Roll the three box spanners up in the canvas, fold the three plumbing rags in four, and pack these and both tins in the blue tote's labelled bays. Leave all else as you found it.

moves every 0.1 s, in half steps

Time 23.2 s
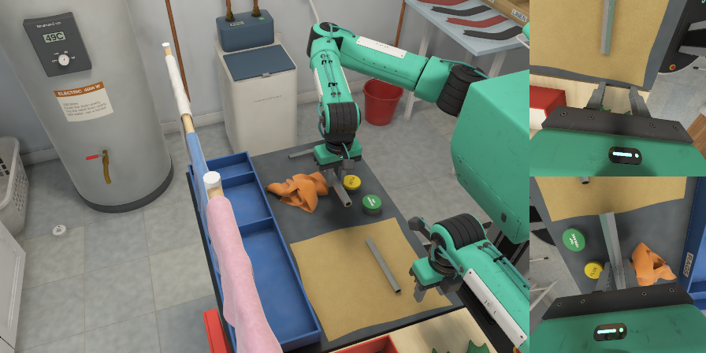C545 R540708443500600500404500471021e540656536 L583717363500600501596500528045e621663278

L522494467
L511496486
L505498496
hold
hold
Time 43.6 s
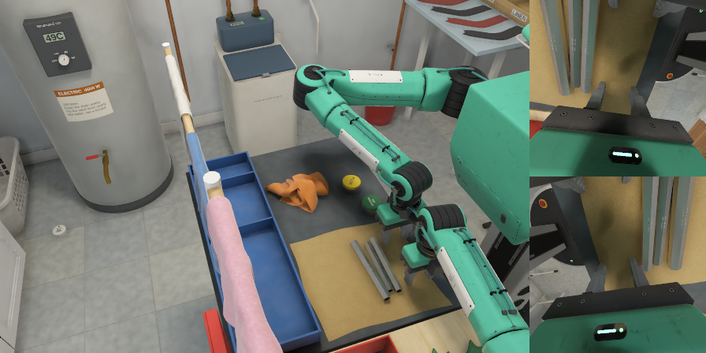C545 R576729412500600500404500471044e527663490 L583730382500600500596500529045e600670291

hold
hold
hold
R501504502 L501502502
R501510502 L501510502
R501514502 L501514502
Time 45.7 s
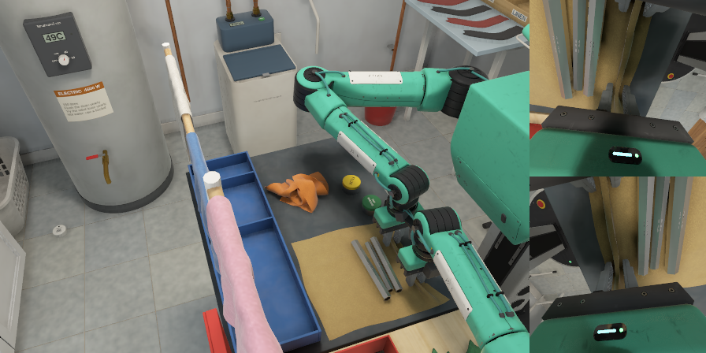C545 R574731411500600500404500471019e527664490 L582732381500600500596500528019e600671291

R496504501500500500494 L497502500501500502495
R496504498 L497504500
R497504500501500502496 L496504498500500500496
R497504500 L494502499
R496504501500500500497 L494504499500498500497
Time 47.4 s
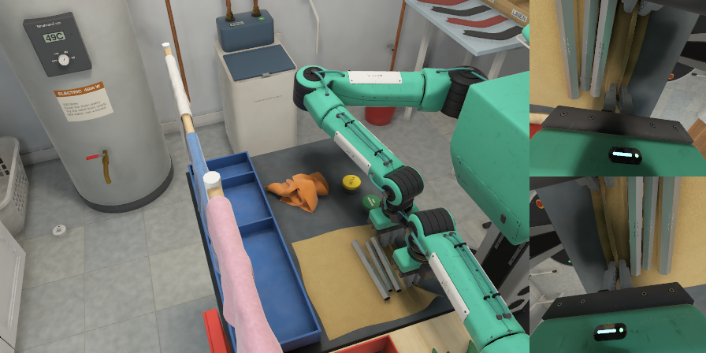C545 R571730410501600501404502471007e527664491 L579731381502600501596498529008e601671291

R494476499502500490500 L494474499502502493500
R492474499504500486500 L493474498504500486500
R492478499506500482500 L492478499505500481500
R490480498506500479500 L490480498506500479500
R489480496505500478500 L489480499506500479500
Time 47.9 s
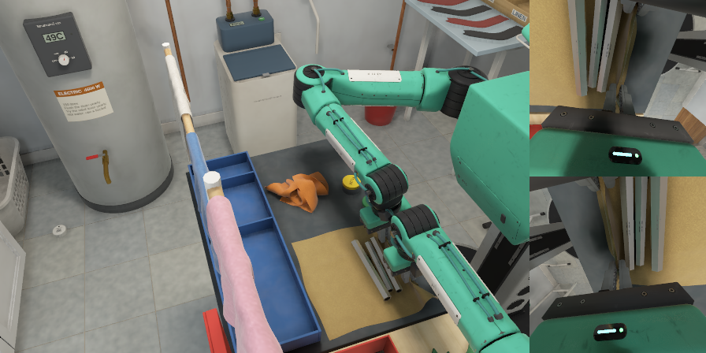C545 R568724409517598505406518472006e527664493 L576725380517598505594483528008e601670291

R487484497506500479500 L487482497505500481500
R487486497506500479500 L487486497505500481500
R490490498505500481500 L490488498506500479500
R490492498505500481500 L490492498506500479500
R490494498506500479500e497514497 L489494496505500481500e491502508
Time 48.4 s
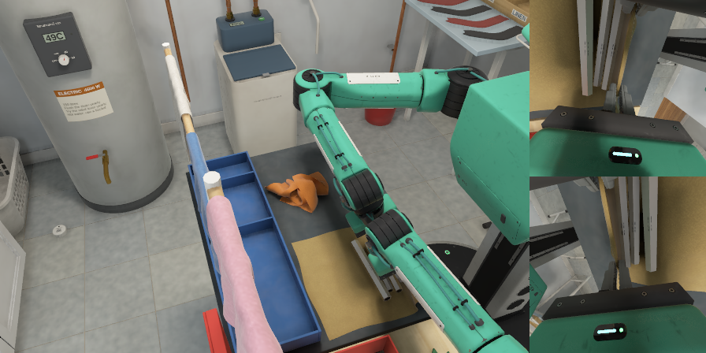C545 R565721408535593511411537473006e527668494 L573722379535593511589463526008e599671292

R489494499506500479500e499512493 L487494497505500481500
R487496497506500479500e499514493 L487494497505500481500
R487496497506500479500 L490496498506500479500
R489496496506502482500 L487496497506500479500
R490496498506502482500 L487496497505500481500
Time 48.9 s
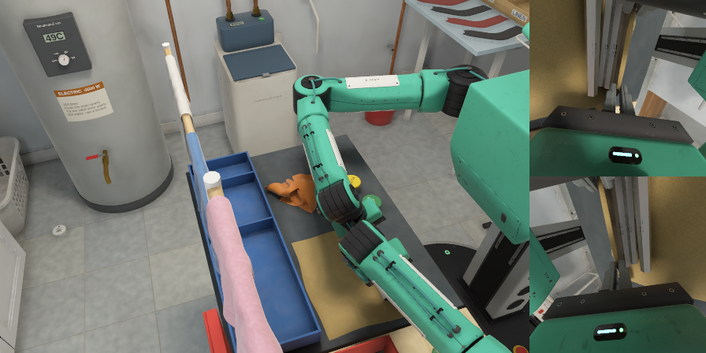C545 R561720407552584516419554477006e527671492 L569721378552584516581446524008e596673295

R487496497505500481500 L487496497505500481500
R487498497506500479500 L487498497506500479500
R486498496506500479500 L486498496506500479500
R485500497506500479500 L485498494505500481500
R485500497505500481500 L483500495505500481500
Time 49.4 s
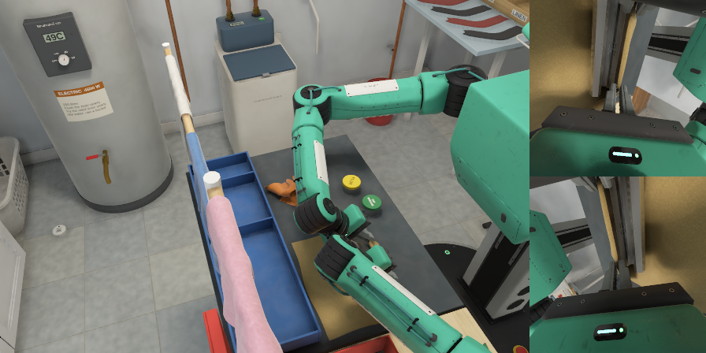C545 R557720406567571520431570480006e527677488 L565721376567572520569430521008e593677298

R485502497505500481500 L485502497505500481500
R483502495506500479500 L483502495506500479500e481502521
R483500495505500481500 L485500497505502481500e478490523
R487500497504500486490 L487498497504502486500e481492521
R494500499504500492500 L494500499502500490500e490498510
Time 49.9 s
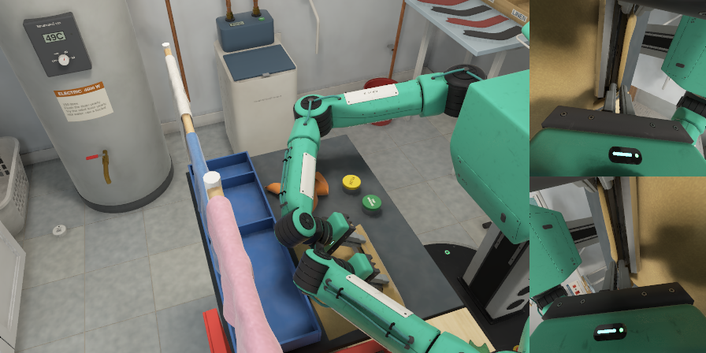C545 R553721405578558523444581484002e528682484 L561722375578559523556419516007e589677303

Re501502494 L500500500
hold
hold
hold
hold
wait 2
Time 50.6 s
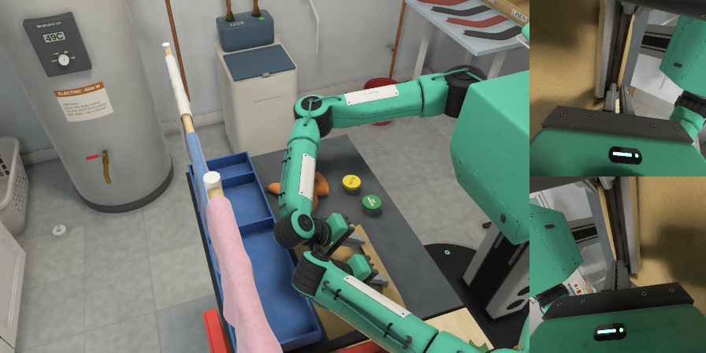C545 R553721405578558523444582484002e528682483 L560722375578558523555418517007e588677304

R498498501 L500498500
R497498500 L496498498
R493498498 L493498498
R490498498 L490498498
R487498497 L487498497
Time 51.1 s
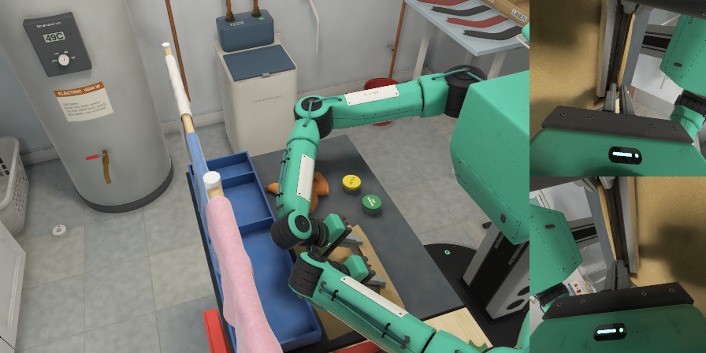C545 R551721404578558523444582484002e528682482 L558722375578558523555418517007e587677304

R487500497 L487498497
R487500497 L487498497
R487498497 L487498497
R492498499 L492500499
R496498501 L496500498
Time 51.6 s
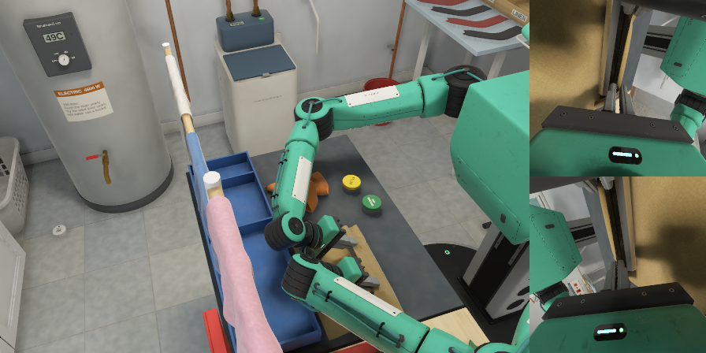C545 R547721403578558523444582484002e528682480 L555722374578558523555418517007e586677306

hold
R500498500
hold
hold
R501498502500500500510 L500496500500500500497
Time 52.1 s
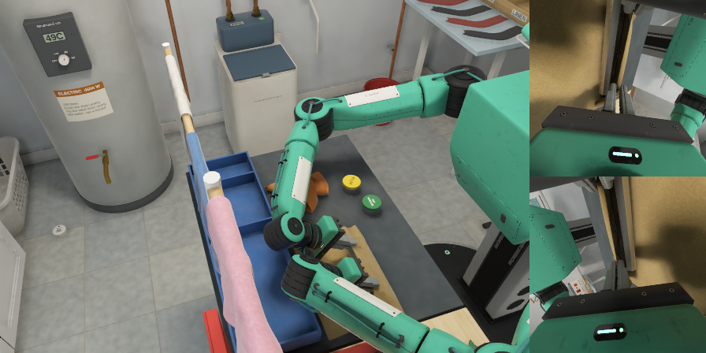C545 R547721403578558523444582484006e528682480 L555722374578558523555418517007e586677306

R501496502500500500513 L498496501500500500510
R497494500 L497494500500500500510
R494492499500500500511 L494492499500500500509
R490490498 L490488498500500503500
R486486496500500503511 L486486496498500504520e493482508
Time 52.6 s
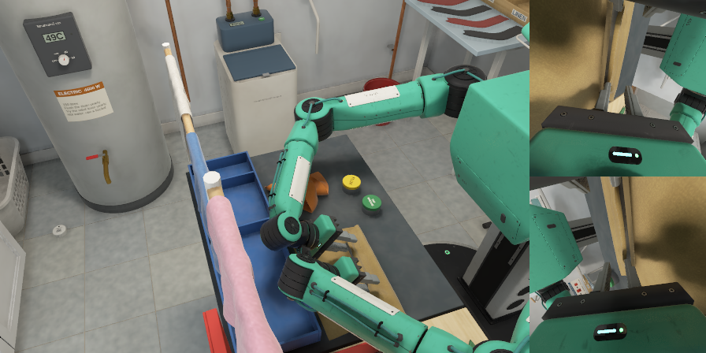C545 R545719402578558523444582484035e528681479 L553720373578559523556419517035e585676307

R478482495496500508500 L478482495498500507500e489474512
R474478493496500514508e498470488 L472478494497500513509e489472509
R479480494494500521500e496452495 L479480496494500521500e498460501
R489480496493500526508e495438504 L490482498491500528507e508446491
R501488502491498530500e495450517 L503488500491500530500e513450487
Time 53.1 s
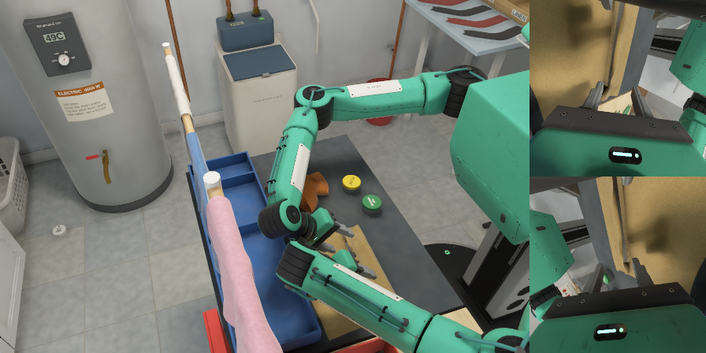C545 R540714401567571520431570480053e528671479 L548716371567572520569431521052e585666307

R504488502490500532507e499456524 L507488502491500533508
R505490503489500534500e500462528 L507488502491500533500
R507488502489500534508 L507488502491500533507
R508488504489500534500 L507488502489500534500
R508490504491500533505 L508490504489500534506
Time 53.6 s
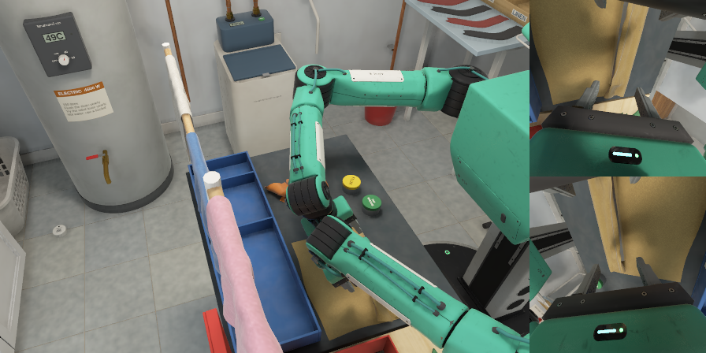C545 R541712401541590512413543474073e528660487 L549713372541590512587457526074e591656301

R511492504491500533500 L511492504491500533500
R514496504491500533506 L514496504491500533505
R517500505489500534500 L517500505491498533500
R517502505489500534505e505470519 L518504506491500533505
R518504506491500533500 L518504506491500533500
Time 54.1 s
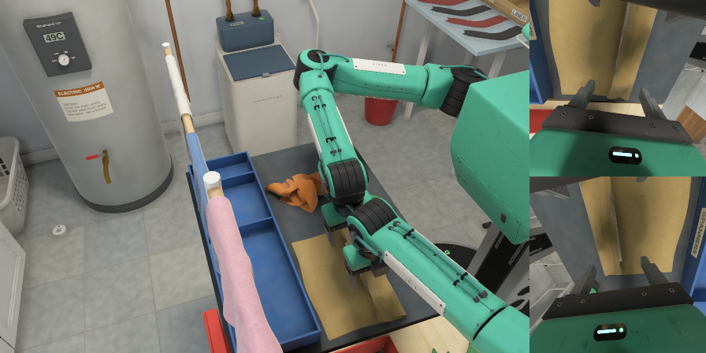C545 R545712402511599504405512472084e529652492 L553713373511599503595488528083e598650296

R518504506491500533504 L518504506491500533505e518478491
R518504506490500532500 L519504505491500533500e518480491
R517502505490498532500 L518504506490500532500
R514502504493498523500 L514502504492500525500
R508500504496500514500 L508500504497500515500
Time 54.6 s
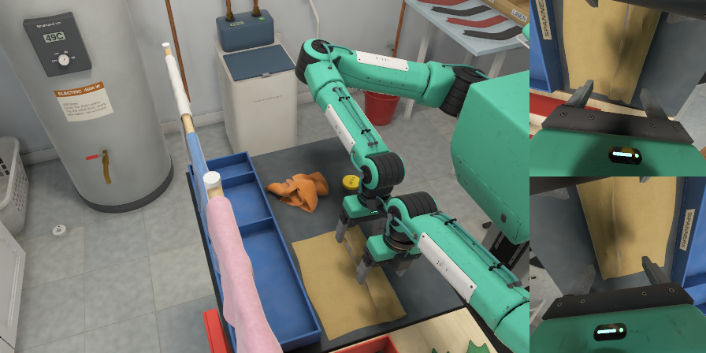C545 R549713404485599496405485471088e530646494 L557714374484599495595516528088e602646294

R504500502498500507500 L504500502498500507500
R501498502500500503503
L503498500500500500500
hold
hold
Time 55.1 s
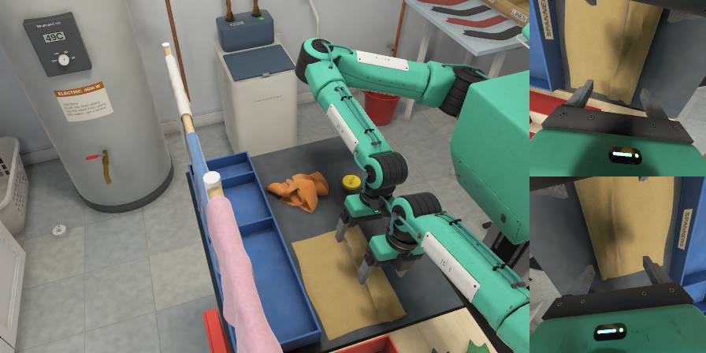C545 R549713404483598495406483472091e530646494 L557714374483598495594518528088e603646293

hold
R503502500500500497491 L501500502500500497493
R503504500502500496466 L501504502502500496468
R504510502502500493500 L500510500502500493500
R505514503502500490468 L500514500502500490471
R505514503503500487500 L501514502503500487500
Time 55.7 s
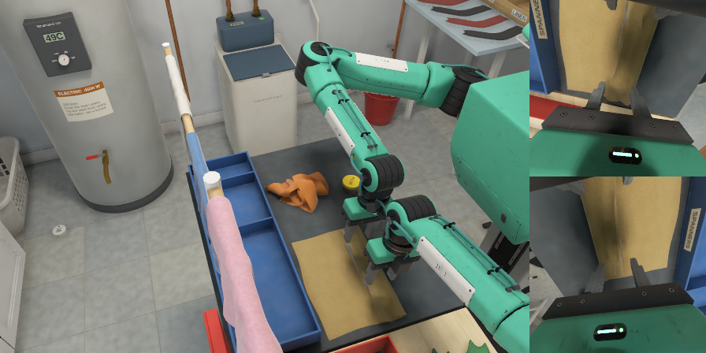C545 R550716404488599497405488471036e530648493 L557717374488599497595513528035e602648293

R504514502503500487472 L501514502503500487473
R505514503503500487500 L501514502503500487500
R505516503504500489490 L501514502504500489490
R504520502504500492500 L501520502504500492500
R503524500e498510494 L500524500
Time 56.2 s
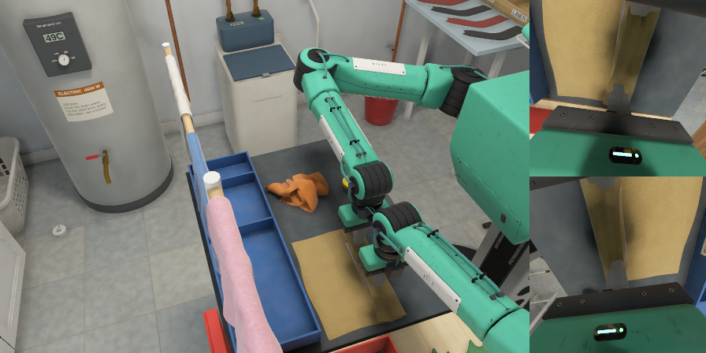C545 R550720404499600500404499471000e529653493 L557721374498600500596502528000e600651294

R503520500500500497500 L500520500500500497500
R501512502 L501512502
R501506502
hold
hold
hold
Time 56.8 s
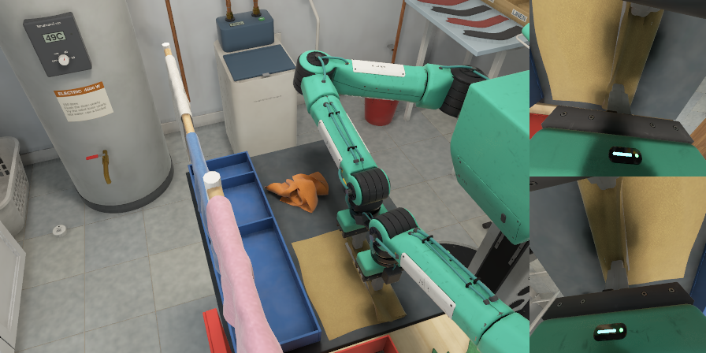C545 R550724404500600500404500471000e528654493 L557725374500600500596500528000e599653294

R503500500 L501502502
R501504502 L501504502
hold
hold
R503500500 L503500500
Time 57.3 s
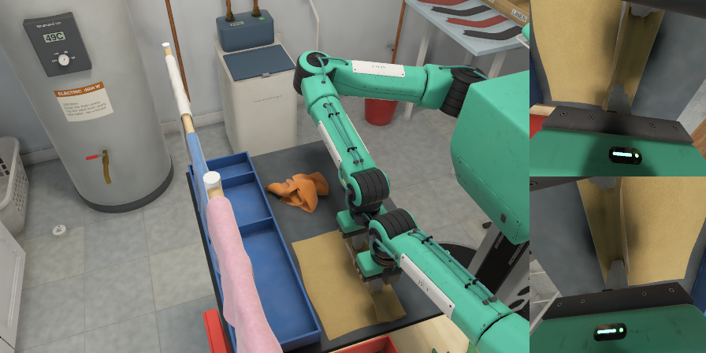C545 R550724404500600500404500471000e528654493 L556725374500600500596500528000e599654294

L501502502
R498500501 L497502500
R494500499 L494500499
R492500499 L493500498
R490500498 L493500498
